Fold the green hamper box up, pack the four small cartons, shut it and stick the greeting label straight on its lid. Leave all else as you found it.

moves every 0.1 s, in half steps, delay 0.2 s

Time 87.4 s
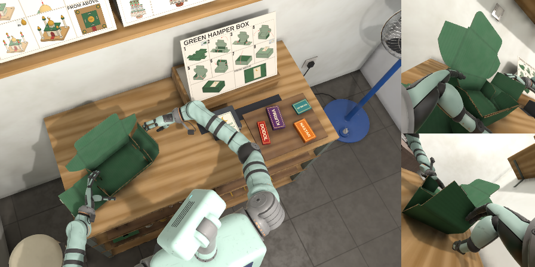C567 R470879414442581490423441475051t513507604i517570605m504571605e568853378 L428886356579521558556513419081t513525595i519401599m510395596e412865241

R482484489528484509500
R482486489528486509500
R488492492518492505500i500502501
R496496497i500503501
hold
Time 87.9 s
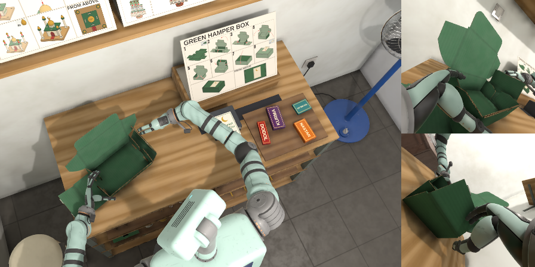C567 R465875411436577504432447449051t513507604i518571605m504571605e564852379 L428886356579521558556513419081t513525595i519401599m510395596e412865241

hold
R487492486514498507500
R473486475526498512500
R470488470523504516500
R471494467517510518500
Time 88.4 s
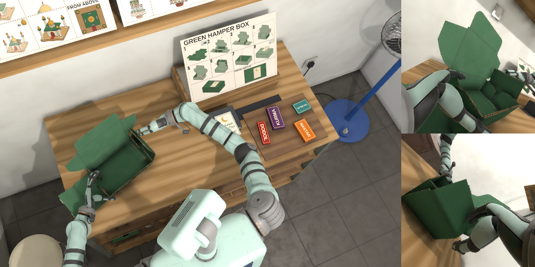C567 R463874410434574509435449444052t513507604i518572606m504571605e564853378 L428886356579521558556513419081t513525595i519401599m510395596e412865241

R468504464512508512500i500501500
R464514461507502501500
R466526465509500491500
R471532471515500484500i500501500
R481530482519500478500e486476518
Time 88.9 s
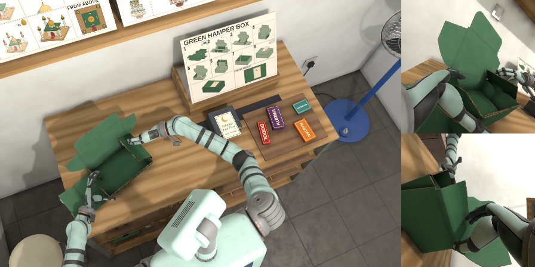C567 R454876401429567522436451441052t513507604i518572606m504571605e563860373 L428886355579521558556513419081t513525595i519401599m510395596e412865241

R491522491520500477500i500500499
R498512496513500485500
Ri500499500
Ri501498500
hold
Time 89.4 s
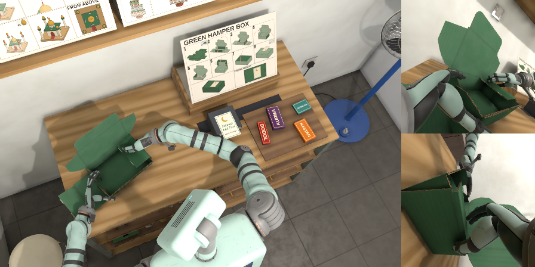C567 R450882398440573532430471435054t512506604i517573605m504571605e560856376 L428886355579521558556513419081t513525595i519401599m510395596e412865241

R500500500501500497500i501495500m500497500
R500506500507500492500i501493500m500495500
R503514501514500487500
R504518503516500482500m500495500
R504518505518500481500i500498500m500495500
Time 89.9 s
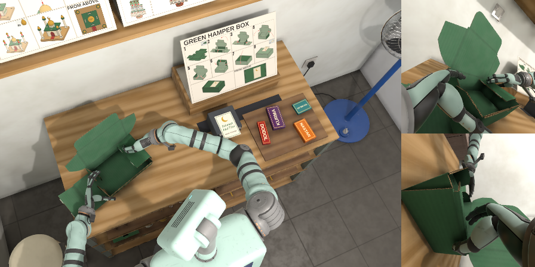C567 R450883398443574535429476434050t512506604i517571605m504568605e560855377 L428886355579521558556513419081t513525595i519401599m510395596e412865241

R506518504516500482500i500499500m500495500 Li499499499
R506520504513500485500m500495500
R506522504510500489500t500508500i500494501m500498500
R505530506507500490500 Li499496497m493502501
R507536510i502494500 Lm497502501
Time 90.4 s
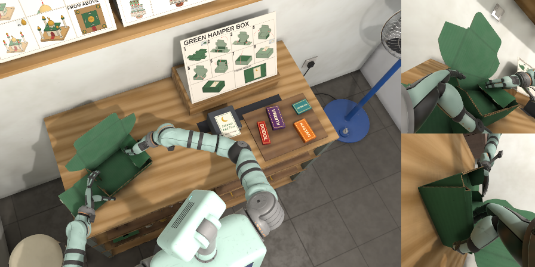C567 R451887398453576545427495432048t513507604i516571605m503564605e558851379 L428886355579521558556513419081t513525595i518401598m510395596e412865241

R508538512501502493500i503493500 Lm496503501
R508542512 Lm495504502
R509542514 Lm494505502
Lm493506503
Lm492506503
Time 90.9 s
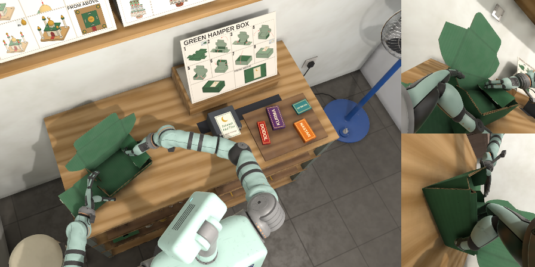C567 R452888398453575546427496432043t513514604i513573604m501567605e558851378 L428886355579521558557513419081t513525595i518399596m510393595e412865241

R507536515 Lm491507503
R507534515 Lm491507503
R507532515 Lm490508503
Lm489508503
R507530515 Lm489508503
Lm488508504
R507528515504500489500 Lm488508504
Lm487507504
R506530513 Lm487508503
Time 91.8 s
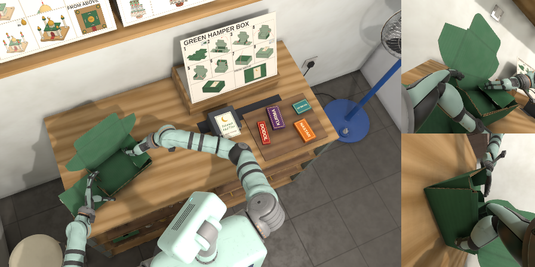C567 R452888398453575546427496432045t513515604i513575604m500569605e558852378 L428885355579521558556514419081t513525595i518398596m507396596e412865241

Lm487508503
Lm486508502
hold
Lm486509502
hold
hold
hold
hold
Lm486508502
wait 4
Lm486507502
hold
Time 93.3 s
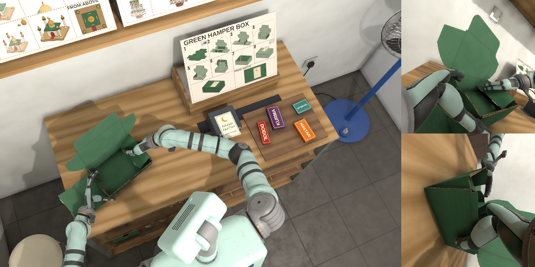C567 R452888398453575546427496432045t513515604i513575604m501569605e558852379 L428885355578521558556516419081t513525595i517397595m503396596e412865241

hold
hold
Lm487508501
hold
hold
hold
hold
hold
Lm487507502
hold
hold
hold
hold
hold
Lm487508503
hold
hold
hold
hold
Lm487508502
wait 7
R502518508499502494500i504490501
R495508503496500495500t500499500i504491501m503494500 Lm487508501
R494498501496500500500t500496500i503494501m501499500
R493492499495500503500t500494500i503499500m501504500 Lm487508501
R495490498494500505500t500494500m501506500
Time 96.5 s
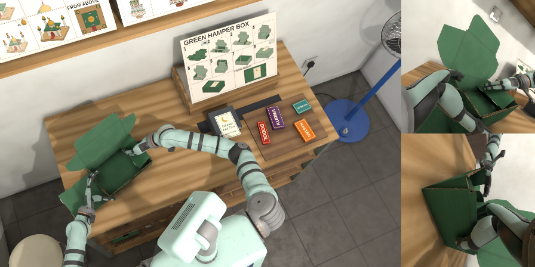C567 R451888398453576545427495432043t513514604i514572605m502567605e558851379 L428885355578521558556516419081t513525595i517397595m504397597e412865241

R496490497494500505500t500496500m501504500
Ri502501500 Lm486506502
hold
Lt499499500
Lm486506501
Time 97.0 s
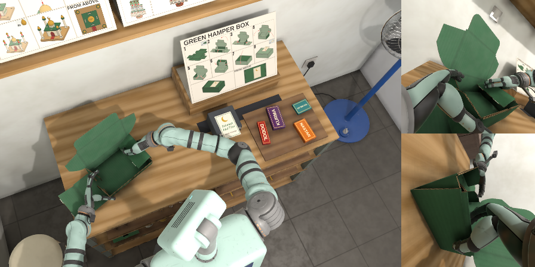C567 R450886397450576541427488433051t513507604i517571605m504571605e558852378 L428885356578521558556516419081t513525595i517397595m504398596e412865241

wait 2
Lt500497502
R498502501i499500501
Lt500497502m486506501
hold
R500500500i500499500
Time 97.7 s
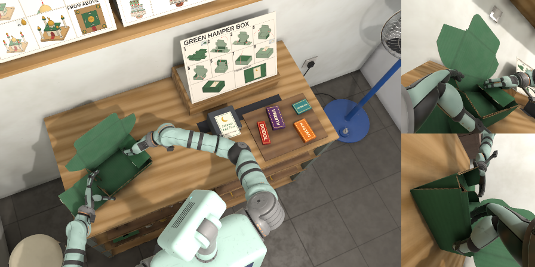C567 R450886397450576541427488433052t513507604i518572606m504571605e557852378 L428885355578521558556516419081t513525595i517397595m504397596e412865241

hold
Ri500499499 Lt487497501
Lt486495502
hold
Lt494497501
Ri500499500
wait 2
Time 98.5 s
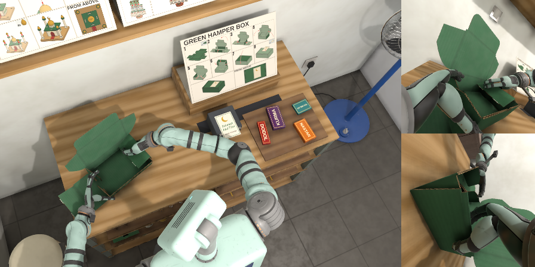C567 R450886397450576541427488433052t513507604i518572605m504571605e557852378 L428885355578521558556515419081t500521596i517397595m504397596e412865241

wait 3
R501490502492500511500 L499512503t513491506i500504503m500505503
R504482503486500518500 L497512504e504506505
R502484504488500512500 L498510505i500504504m498505504
R502492499494500505500 L500506504i500504503m495505504
Rt500502501 L499504503t504494503i499502501m493501501
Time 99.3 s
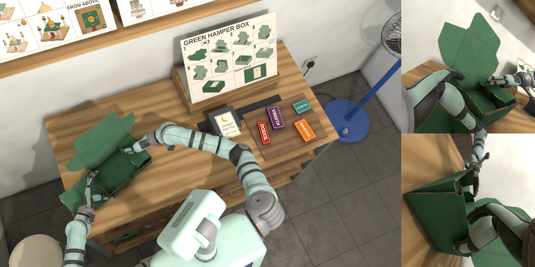C567 R450884398444575536428478434053t513506604i518572605m504571605e559853378 L428886356579521558556514419081t508518600i519400598m510398597e413866241

R501496497 L499504503t504501499i499503501m493506504e503504505
Rt500504500 L499504503t505502498m492507503e503504505
Rt500502500i500498500m500499500 Lm491509504e498498505
Rt501509500i500493500m500497500 Lt502499500i499501501m491506502
Rt501516499i500488499m500494499 Lt500492503i499506502m493506502
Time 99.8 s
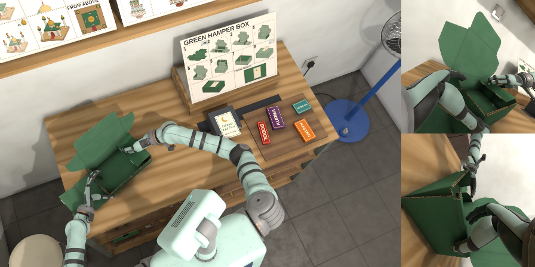C567 R450883397443575535429476434054t512505605i518571605m504571605e559854377 L427886357579521558556514419081t512519599i519405601m510400600e414867241

Rt501518498i500488499 Lt500485505i498510503m494508502
Rt501514498i500492499m500495499
Rt501509499i500497500m500497500 Lt500489503
Lt500488504i500505503m493510505
Rt500506499i500500501m500500501 Lt500492503i500502502m493509505
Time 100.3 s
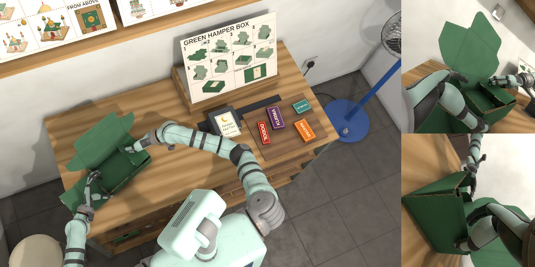C567 R450883398443575535428476434041t513510605i517562605m504565604e560854377 L427886356579521558556514419081t512513601i517414604m511402600e414867241

Rt500504500i500502501m500501501 Lt501496502i500500501m493508504
Rt500506500i500499500m500499500 Lt501499501i500498500m494504502
Rt501504500 Lt501502500
Rt501505500 Lt501502499i500496499
R502502499502498499500t502516497i500491498m500495499 Lt501502499m497500500
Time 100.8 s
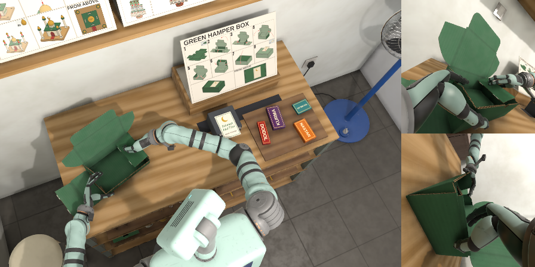C567 R450883398443575535429476434040t512510605i517563605m504564605e559854377 L427887356579521558557512418081t512509603i517416606m507410604e414867241

R504504503505494496500t503531493i500483496m500491498
R506510504511494490500t505542484i500475491m500487496 Lt501501500i500498499m497499500
R505516502515498484500t504537486m500491497
R504526503516500482500t504537484i500470488m500491497 Lt500501500
R504534503516500482500t504533486i500472491m500495499
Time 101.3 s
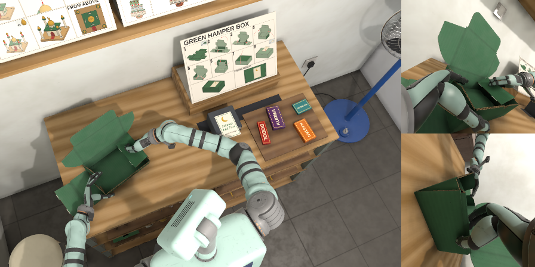C567 R451884399445575537430483431026t513519604i517562605m504553602e559853378 L427886356579521558557512418081t512513602i517413605m506408604e414867241

R505542506514500482500t503529489i501475493m501497500 Lt500503498i501493497m498496497
R507550510512500483500t503524492i503479495m501499501 Lt500502499i501491496m498497498
R498502505498500501500t502519495i505483497m501500502 Lt500504498i500489495m498495497
R498502505498500501500t501514497i505486498m501502503 Lm497495498
Rt500509498i503489498m501503501 Li500493496
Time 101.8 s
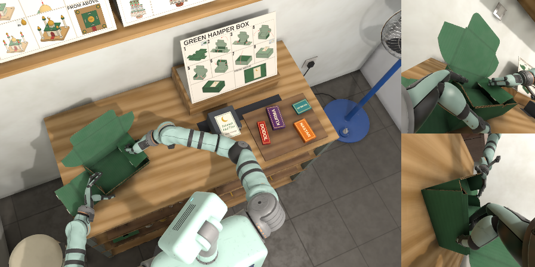C567 R451884398448574542430491429026t514519604i514562605m503553603e558850379 L428887356579520558557512418081t512516600i518410604m506406602e414867242

Rt498504499i502491499m500504501 L501496497500500500500m496497498
Rt498503499
Ri503491499 Lm496498499
Lm496499500
Lt500499500i500497498
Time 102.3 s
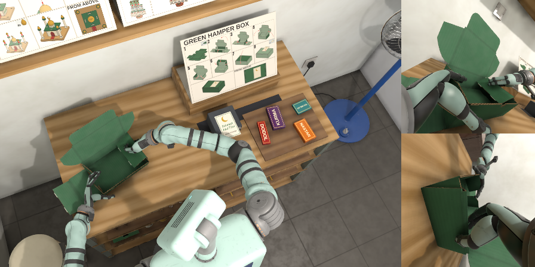C567 R450884399448574543430492429028t515519604i515562605m503557604e558850379 L427887356579521558557512418081t513518599i517406602m505402600e414867242

L500490500t500504497i500492494m496494496
L500476500t499510493i500486490m496488490e495492498
L500458500t500512491i500486488m496486488e489486496
L502442499m498488488e476472496
L502448504496502497500t501504496m502496497e468464502
L501470506490504493500t501502498m503501502e467464511
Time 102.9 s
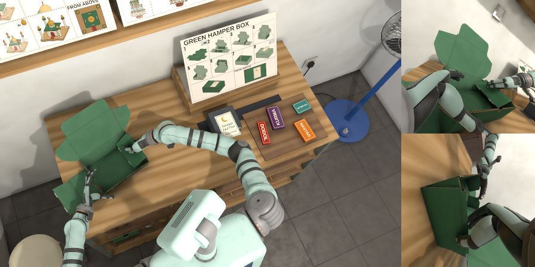C567 R450884399449574543430492429029t515518604i516562605m503557604e558850379 L427882356579521558557512418081t512527594i517394594m500391592e412865241

R509508500500502496500 L499482507489504490500m503504504
R514508496501504497500 L497484508487504491500t500501499
R520508491501506497500 L499486507488504492500
R529508486501508497500 L501486506488504492500
R534508484503510496500 L499484507487504491500
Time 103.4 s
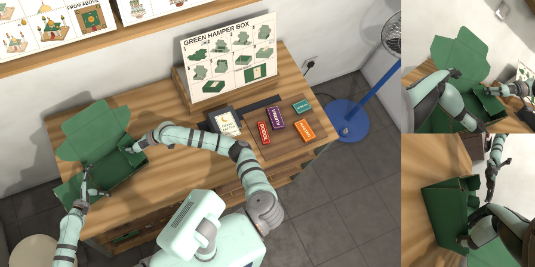C567 R451884398449574543429492430029t514518604i516562606m503557604e559850379 L426873358582520554555501416081t513531589i517390589m503389590e403854243

R535508481503510496500 L499484507487504491500e482472517
R535508481501510497500 L498486505488504492500
R534508482501510497500 L496486506488504492500
R527508487500510496500 L499492507488504492500
R520508491500506496500 L499498507490504493500
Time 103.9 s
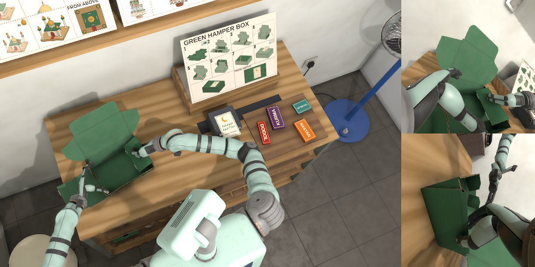C567 R459884394453574548422492437029t514518604i516562606m503557604e568853379 L426870360585519548551486415081t513531589i517390589m503389590e398845247

R514508496 L499498503494502496500
R508508498501502497500
hold
L503498501
Ri501492499
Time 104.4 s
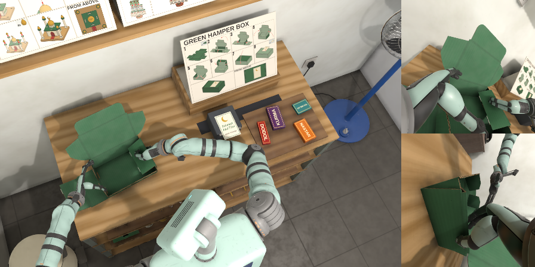C567 R462884392456574550419492442029t514518604i516563606m503557604e572855377 L425869361588518545548477415081t513531589i517390589m503389590e395841249

R501506502496506500500t500502500i501494499m500502501 L505510502500498500500
R495506503487516506500t499496500i502501500m500508501 L507526506500496500500
R492508502486516509500t500490501i501508500m500513501 L504532505
R494508501494508505500t500490500i501510500m500512500 L501530502
R496502500497502504500t500492500i502509500 L502524499
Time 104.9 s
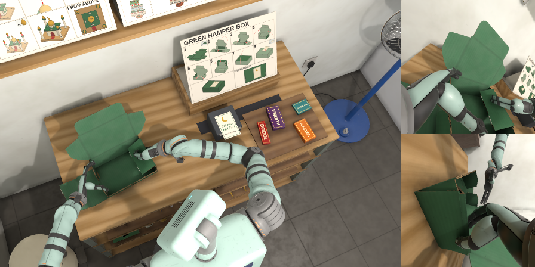C567 R462884391457576549416485448034t513516604i516563605m503562605e571857376 L426874361587518546549477416081t513531589i517390589m503389590e396844250

R498498496t500496500i502506500 L506516493
R501498497499500503500t500499500 L508512489498500501500
L510512489m496500501
Ri501500500 L510512489
R500500500i501499500 L509512487m494500501
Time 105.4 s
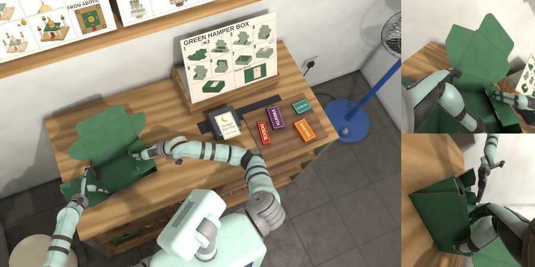C567 R460885391455576547415481450054t513507605i518574605m503571605e571859374 L426878361586519547550479416081t513531589i518390589m509389590e399849249

Ri501498500 L508516488504502500500m492500501
L504522489514506507500m491500500
Ri500498500 L500524491519508509500m490500500
Ri500497500 L501526493519506509500m489500500
L502526495519502509500m488500500
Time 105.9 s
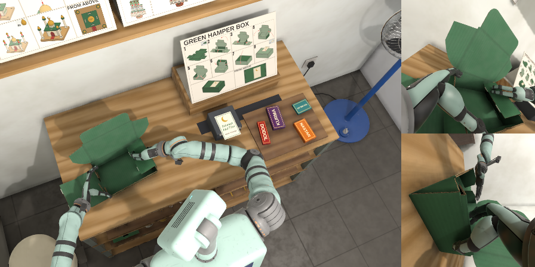C567 R460885391455576547415481450053t513507604i518574605m503571605e571859374 L428882358586520546548490413081t513531589i519390590m510390591e403855246

L503524496517498508500m487500500
Ri500497500 L506522499511496504500m487500500
L510518502504492498500t489499501m487501500
Ri500497500 L512516503t486499501m487501500
Lt487499501m486502501
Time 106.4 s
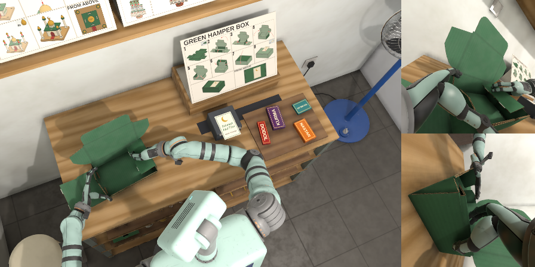C567 R460885391455576547415481450052t513507604i518572605m503571605e571859374 L427885357585520550548510413081t525532588i518390589m507389590e415868245

Lt491499500m484504501
Lm485504502
Lt497498501i500501501m486506503
Rt501502500 L503508505t502495504i500505504m493508506
L501508506t503496505m495507506
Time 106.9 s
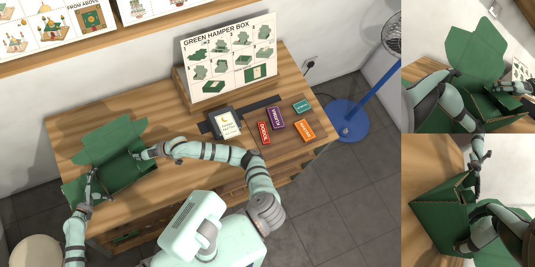C567 R460885391455576547415481450053t512506604i518572605m503571605e571859374 L428886357583520552550512414081t509531589i518390589m508387589e417870244

L499508507
L499506507t501496504i499503503m493506504
L499506507t500496503i498503503m492506505
Rt502502500 L499506507t500499501i498503503m492506505
Lt500496502i498502501m492503501
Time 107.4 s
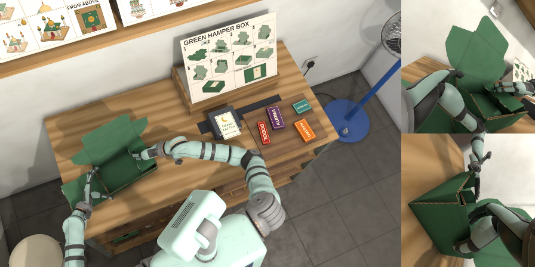C567 R460885391455576547415481450053t512506604i518571605m503571605e571859374 L428886358583520552550512414081t513528593i520396594m511393594e417870245

L500508504
Rt501503500 Lt500494504i498503501m492503501
hold
hold
Lt499495503m492502502
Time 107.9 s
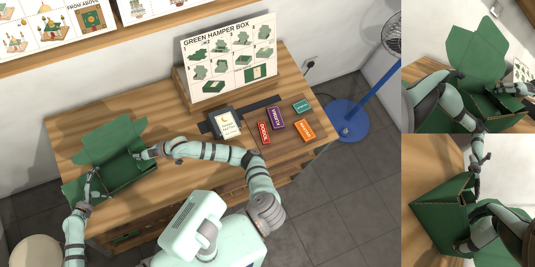C567 R460885391455576547415481450052t513507604i518571605m503571605e571859374 L427886359583519552550512415081t514526594i520400597m512397596e417870246

Lm492502502
L502506504t499495502i497501501
L500506504t499495502i497502501m492503502
L498506505
L497506508t499496502i497503501m492504502
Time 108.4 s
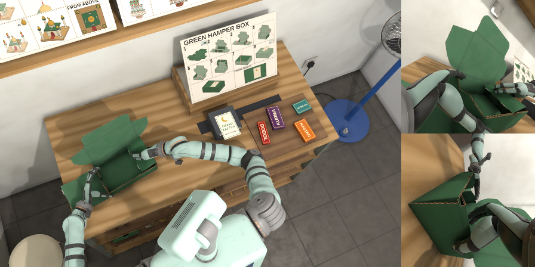C567 R460885391455576547415481450052t513507604i518571605m503571605e571859374 L427886359583519552551512415081t514523596i520401598m512397596e417870246

Lt499495503m492503503
Lt500494503i498502501m492503502
hold
Rt501503500 Lt500494503i498502501m492503502
Ri501499500 Lt500493503i497503501m492503502
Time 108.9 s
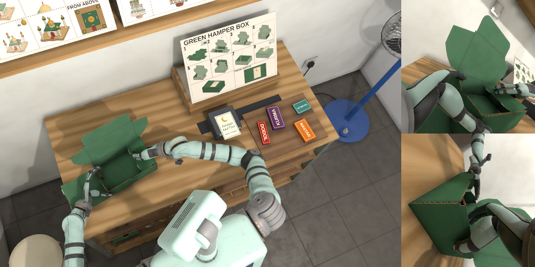C567 R460885391455576547415481450052t513507604i518571605m503571605e571859374 L427886360583519552550512414081t513521597i520404599m512400598e417870247

Lt500492504i497504502m492504503
Lt500491504i498504502m492505503
Lt500490504i498504502
L501508502t500489504i498504502m492506503
R503498501500498500500t500502500i500499500m500496500 Lt500488504i498504501m491507503
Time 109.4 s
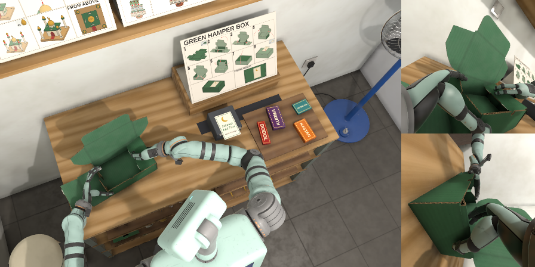C567 R460885391455576547415481450052t513507604i518571605m503571605e571859374 L427886360583519552550512414081t513518599i520409602m512401599e417870247

R506494504501494502500t500501500m500495500 Lt500486504i499504501m491508503
R508494507503490501500 Lt500486504i499506502m491512505
R507504506507494492500m500495500 Lt500491503i500502502m491510505
R506514504512498483500m500495500 Lt500495502i500499501
R504518503511500482500i500499500m500495500 Lt500497501i500496500m491508504
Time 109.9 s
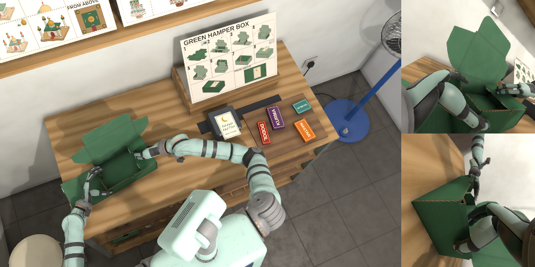C567 R462885392453575547418482446049t513507604i518572605m503567605e572857376 L427886360583519552550512414081t513512602i517416604m513403600e417870247

R504520503509500482500m500495500 Lt500498501
R506520504508500488500t500502500i500498500m501500500 Lt500499500i500498499m490507503
R506518504505500491500t500508500i500495500m501499500 Lt500499500i500498499
R504518503 Lt500499500
R504516503t500507499i500495500m500496499
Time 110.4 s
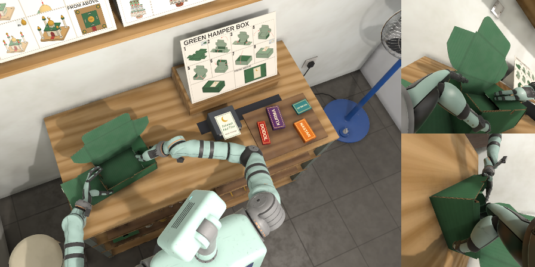C567 R463890393464577553417499445045t513509604i518570605m503563605e570856376 L426886360583519552550512415081t513513601i517413605m513402601e417870247

R503512501t500506499i500495500m500495499
R503508501i500495500 Lt500500501
Rt500505500i500495500m500496500
R503498501t500505500i500495500m500495500
Rt500506499i500494499m500495499 Lt500497501
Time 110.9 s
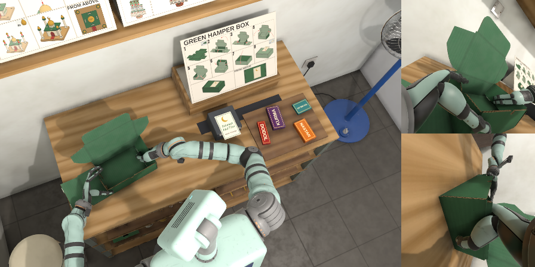C567 R464893393465577554417500445030t513518604i518563605m503559604e570857376 L426886360583519552551512415081t513516601i517414605m513402601e417871247

R504496503t500507499i500493499m500494499 Li500496498m490507503
Rt500508499i500492499m500493499
R504494503t501509498i500492498m500492498
R503492501t501510498i500491498m501491498
R503492501t501512497i500490498m501490497
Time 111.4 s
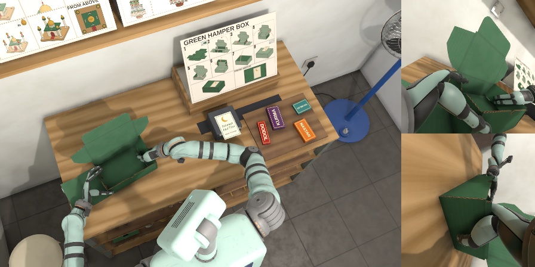C567 R464893393465577554417500445023t513522604i518560605m503556606e570857376 L426886360583519552550512414081t513516601i517414605m513402601e417870247

Rt501513496i499490498
Rt501514496i499489498m500490497
Rt501515495i499489497m500489496
Rt502516495i500489497
Rt502517495i500488497m500489496
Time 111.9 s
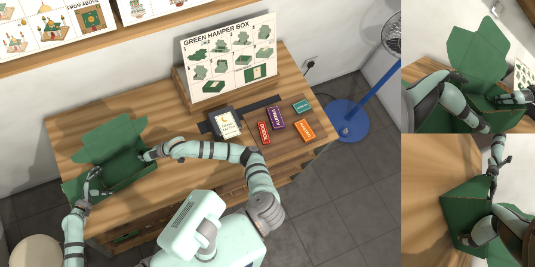C567 R464893393465577554417500445020t513524604i517558605m503555606e570856376 L426886360583519552551512415081t512516601i517414605m513402601e417870247

R503504501t502518494
R503514501t502519493i499488496m501489495
R503518501t502515495i499490497m501490496
R500520500t503512497i500494498m501492497
R500520500t503509498m500494498
